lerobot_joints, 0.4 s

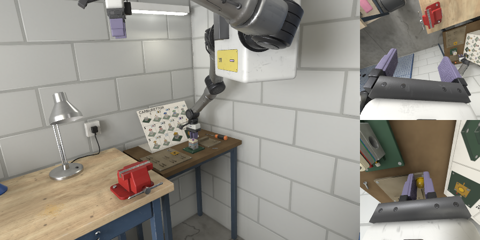R joints -22 48 8 37 77 -49 -89, 75 -739 36, 0 -1 -100, 51 -86 0, 19. L joints 112 13 -86 94 113 -97 84, 447 -30 691, 0 0 -100, 0 -100 0, 94. Torso joints 674. Base. Camera 385 841 618, -13 -95 -27, -99 16 -6
{"right_j1.pos": -21.5, "right_j2.pos": 48.1, "right_j3.pos": 7.6, "right_j4.pos": 37.4, "right_j5.pos": 77.0, "right_j6.pos": -48.5, "right_j7.pos": -89.3, "right_grip.pos": 20, "left_j1.pos": 112.3, "left_j2.pos": 12.8, "left_j3.pos": -86.1, "left_j4.pos": 94.3, "left_j5.pos": 112.6, "left_j6.pos": -96.8, "left_j7.pos": 83.6, "left_grip.pos": 100, "t1.pos": 673.8, "forward.pos": 0.0, "left.pos": 0.0, "turn_left.pos": 0.0}

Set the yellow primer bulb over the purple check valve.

{"right_j1.pos": -43.8, "right_j2.pos": 52.3, "right_j3.pos": 9.9, "right_j4.pos": 72.2, "right_j5.pos": 70.2, "right_j6.pos": -46.2, "right_j7.pos": -76.0, "right_grip.pos": 15, "left_j1.pos": 112.3, "left_j2.pos": 12.8, "left_j3.pos": -86.1, "left_j4.pos": 94.3, "left_j5.pos": 112.5, "left_j6.pos": -96.8, "left_j7.pos": 83.6, "left_grip.pos": 100, "t1.pos": 673.7, "forward.pos": 0.2, "left.pos": 0.1, "turn_left.pos": 0.0}
